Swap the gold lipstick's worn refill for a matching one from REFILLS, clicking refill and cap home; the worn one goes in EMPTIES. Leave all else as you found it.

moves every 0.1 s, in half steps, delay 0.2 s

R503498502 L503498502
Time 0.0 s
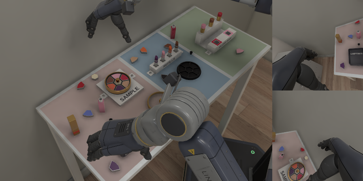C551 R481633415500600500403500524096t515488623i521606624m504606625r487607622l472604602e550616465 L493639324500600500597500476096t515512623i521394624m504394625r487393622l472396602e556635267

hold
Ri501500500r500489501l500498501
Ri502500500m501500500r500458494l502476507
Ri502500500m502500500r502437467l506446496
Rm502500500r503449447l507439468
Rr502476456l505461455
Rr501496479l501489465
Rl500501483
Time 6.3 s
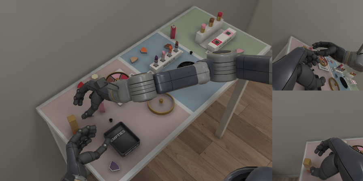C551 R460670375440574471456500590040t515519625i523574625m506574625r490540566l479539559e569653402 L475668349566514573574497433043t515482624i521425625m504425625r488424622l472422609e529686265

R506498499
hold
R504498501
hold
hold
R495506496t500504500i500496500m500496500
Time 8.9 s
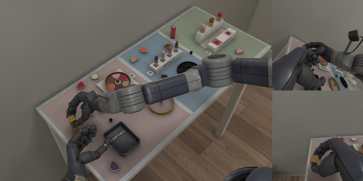C551 R452679371441575469454500589018t515530624i524563625m506562626r490540566l479539559e565653397 L476668349567514573574497433043t515482624i521425625m504425625r488424622l472422609e528686264

Rt502526490i498488496r500500497l501501497
Rm499485494r500500497
Rl500500498
Rr500500497l500500498
R502494501
R502480501r500501497l500501498
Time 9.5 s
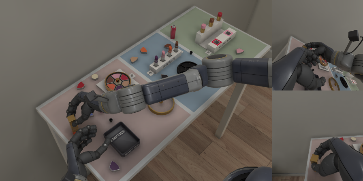C551 R452679371441575469454500589016t515531624i523562625m507562626r490540561l479540555e565653397 L476668349567514573574497433043t515482624i521425625m504425625r488424622l472422609e528686264

R503460500
R504432498e487470510
R510412497m498485493r499501498l500501499e486460514
R533414493500494500500e504474524
R560430486500486500500e524492534
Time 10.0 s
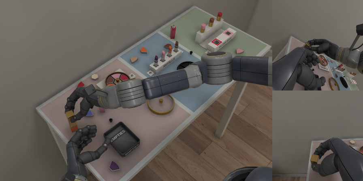C551 R453668371441574469454500589016t515531624i523562625m507562626r490541558l479541552e563647399 L476668349567514573574497433043t515482624i521425625m504425625r488424622l472422609e528686264

R585454480500478500500r500502499l500501499e543510542
R597476477500476500500e556524542
R597490474500476500500e558528536
R589494471500476500500e553524529
R560496466500482500500e529514515
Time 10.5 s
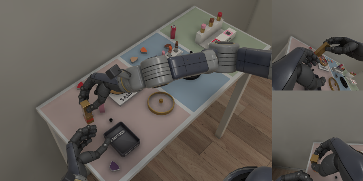C551 R472654366446574460440500580016t515531624i523563625m505562626r490543556l478542551e574649409 L476668350567514573574497433043t515482624i521425625m504425625r488424622l472422609e529686264

R527498463500488497500
R498502460500492497500t501526490
R480502464
R476502469501500498500
R480500474
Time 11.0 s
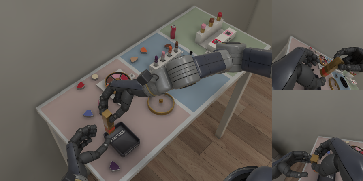C551 R481653356453575454430500572016t515531624i523563625m505562626r490543556l478542551e574650409 L476668349567514573574497433043t515482624i521425625m504425625r488424622l472422609e528686264

R490498484
hold
hold
hold
Rt500525491
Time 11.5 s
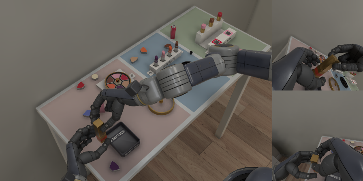C551 R477654351453576454431500572016t515531624i523563625m505562626r490543556l478542551e570649406 L476668349567514573574497433043t515482624i521425625m504425625r488424622l472422609e528686264

Lt500496500i500503500m500504500r500504500l500505500
L503500500498504496500i500504500m500505500r500505500l500506500
L506500499498508493500t500496500i500504500r500505500l500506500
L506500499t500496500i500504500m500505500r500505500l500506500
Li500504500m500505500r500505500l500505500
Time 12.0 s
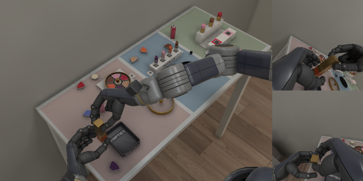C551 R477654351453576454431500572016t514531625i523562625m505562626r490543556l478542551e570649406 L476668349568514572573495432036t515479624i521428625m504428625r488427622l472427609e527686264

Lt500497500i500504500m500505500r500505500l500505500
Lt500497500i500504500m500505500r500505500l500505500
Lt500496500i500504500m500505500r500505500l500505500
Li500504500m500505500r500505500l500505500
Lt500496500i500504500m499500500r500505500l500505500
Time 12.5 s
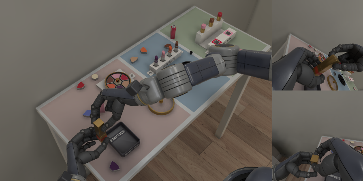C551 R478654351453576454431500572016t514531625i523562625m505562626r490543556l478542551e570649406 L476668349569513571572494431025t515475624i521434625m504435625r488435622l472435609e527686264

Lt500496500i500504500m500499500r500505500l500504500
Lt499500500i500504500r500505500l500504500
Lt500496499i500502499m500503499r500502500l500501500
Lt501484495i500508497m500506498
Lt503474490i499512495m500508497
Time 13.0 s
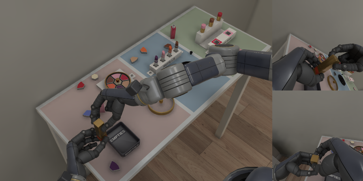C551 R478654351453576454431500572016t514531625i523562625m505562626r490543556l478542551e570649406 L476668349569513571572494431020t515472624i521438626m504436626r488443622l472441609e527686264

Lt503472489i499514495m501509497
Li499515495
Lt503474490m501510496
Rt501526490i499490496m501485492
hold
hold
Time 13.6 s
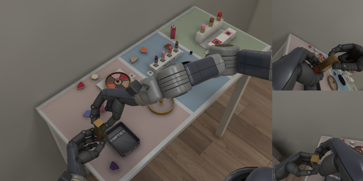C551 R477654351453576454431500572016t514531625i523562625m505562626r490543556l478542551e570649406 L476668349569513571572494431016t515469623i521438625m504437626r488443622l472441609e527686264

hold
L504498501
L507498501
hold
hold
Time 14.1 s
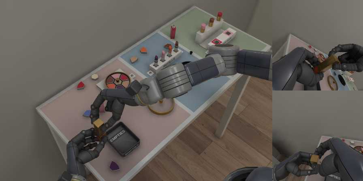C551 R477654351453576454431500572016t514531625i523562624m507562625r490543556l478542551e570649406 L476668349569513571572494431016t515469623i521438625m504437626r488443622l472441609e527686264

hold
R502492501
R502486501e496486505
R503480500
R504482501
R503484500t502526490i499491498
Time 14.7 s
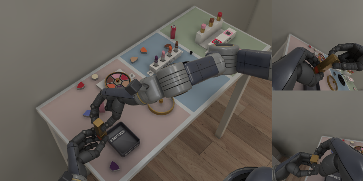C551 R477652351453576454431500572016t514531625i523562624m507562625r490543556l478542551e569647406 L476668349569513571572494431016t516468623i521437625m504437626r488443622l472441609e527686264

R503486500
R503492500
R503496500 Li500517494
hold
hold
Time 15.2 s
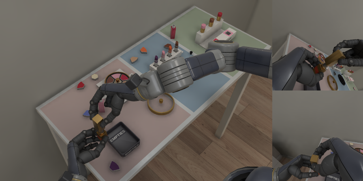C551 R477649351453576454431500572016t514531625i524562625m508562625r490543556l478542551e568646406 L477668349569513571572494431016t516468623i521438625m504437626r488443622l472441609e527686264

R502482501497500500500
R499464504494500498500
R487458520494500498500
R472464539e495476509
R454482558502500504500e502478514
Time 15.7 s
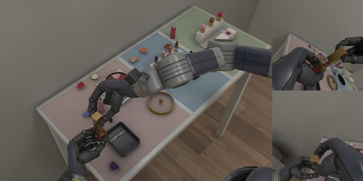C551 R477644352454575452431503572016t514531625i524562625m508562625r490543556l478542551e567643407 L477668349569513571572494431016t516468624i522438625m505437626r488443622l472441609e527686264

R443504572505500507500
R442532574505506504500t503526490m498484493
R448556569502514501500
R454570561499516502500
R456574559500518503500e499518489
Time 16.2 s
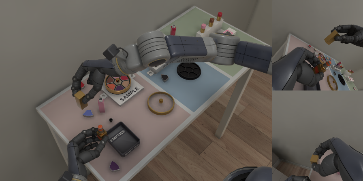C551 R462645370451575455433500574016t515531625i524562625m507562625r490543556l478542551e567642408 L477668349569513571572494431016t516468624i522438625m505437626r488443622l472441609e527686264

R454576558502518501500
R457574555500516500500
R467574545500512500500
R478570534499510502500
R491568518
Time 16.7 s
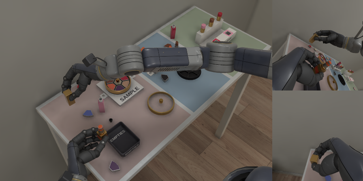C551 R449666386445574462445501583016t515531625i524562625m507562625r490543556l478542551e566647403 L477668349569513571572494431016t516468624i522438625m505437626r488443622l472441609e527686264

R499566507499502502500e503520490 Lt504475491
R503556502
R503542502499502502500
R503530500
R503518500t502520494i499493498m499488495
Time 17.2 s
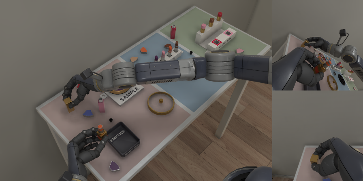C551 R446683390443573464447501585016t515531625i524562625m507562625r490543556l478542551e567653400 L477668349569513571572494431016t517468624i522438625m505437625r488443622l472441609e527686264

R503508500t501507498i500497499m499496498
Rt500499500i500501500m500501500
Rt500498500i500502500m500502500
Rt500497500i500503500m500503500
Rt500497500i500504500m500504500
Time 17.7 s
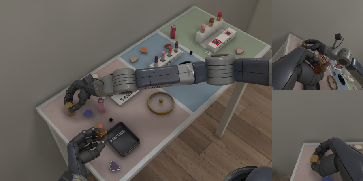C551 R446687390442573464448501585019t515529625i524563625m507563625r490543556l478542551e567654399 L477668349569513571572494431016t517468624i522438625m505437625r488443622l472441609e527686264

Rt500492500i500508500m500508500r500498504l501498503
Rt500494500l501497504
Rr500498507l500499504
Rm499501500r500500504l500499502
Rr500500502l500500502
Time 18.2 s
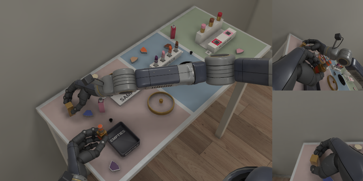C551 R446687390442573464448501585035t515522625i524571625m507572625r490541559l479540554e567654399 L477668349569513571572494431016t517468624i522438625m505437625r488443622l472441609e527686264

Rr500500502
Rr500500502l500500502
Rr500500502
Rr500500502l500500502
Lt502475490i498517493
Rr500499501
R503496500l501500501
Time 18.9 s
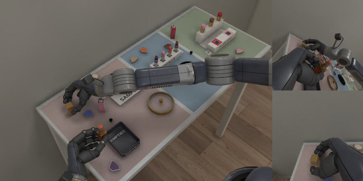C551 R446687390442573464448501585036t515521625i524572625m506572625r490541565l478540558e567654399 L477668349569513571572494431016t517468624i522438625m505437625r488443622l472441609e527686264

R503480500
R503460500
R504438495503500500500l500499501
R506422492504498498500e488466516
R511426486507492495500e489462517
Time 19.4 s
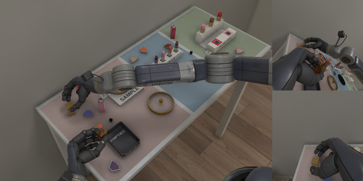C551 R446679389443574464448501585036t515521625i524572625m506572625r490540566l479539559e567651400 L477668349569513571572494431016t517469624i520438625m504438625r488443622l472441609e527686264

R516440480512484491500t500505500i500496500m500496500e492466514
R521450470517478488500t500506499i499498500m500498499l500500499e491466511
R524454466520476488500t501514497i499494499m500494498r500501498l501501498e490466510 Lt501475491
R526456464521476486500t500504499i500499500m500498500r500501500l501500500
R528458464520474485500t500508498i500496499m500496499r500500499l500500499
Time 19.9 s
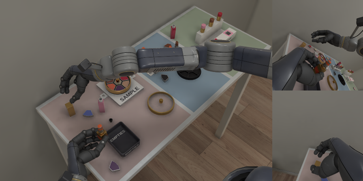C551 R451663383455583467435495576026t516528624i523569625m506569624r490540565l478539559e564642405 L477668349569513571572494431016t517469624i520438625m504438625r488443622l472441609e527686264

R528458461520474485500t499494501i500501500m500501501r500500501l500500501
R528458461520474485500
R528458461520474485500i500501501
R529458460520474488500t500497501
R529462460520474488500e485460493
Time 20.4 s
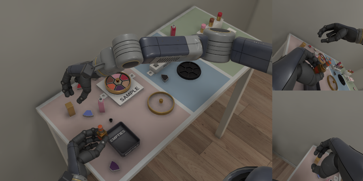C551 R459652373475594475418493556026t515527624i523568625m506568625r490541566l479539559e561632405 L477668349569513571572494431016t516469624i520438625m504438625r488443622l472441609e527686264

R532470459520474485500e483456492
R536482454518476484500
R538494451517478485500
R541504448514478486500 L503498500500500500500
R542512447512480484500
